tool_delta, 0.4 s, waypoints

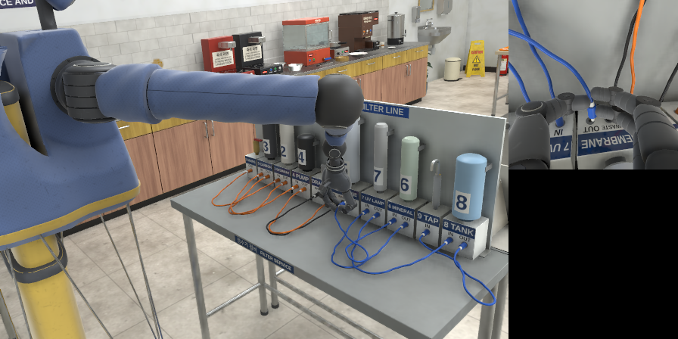R 240 725 1428, 8 96 25, -63 -15 76, 2, tips 0 -15 158, 15 5 160, -15 14 160. Camera 788, -3 36 93, 100 8 0

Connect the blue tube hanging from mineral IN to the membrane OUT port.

R478500525501514511498t500508496i500494496m500494497
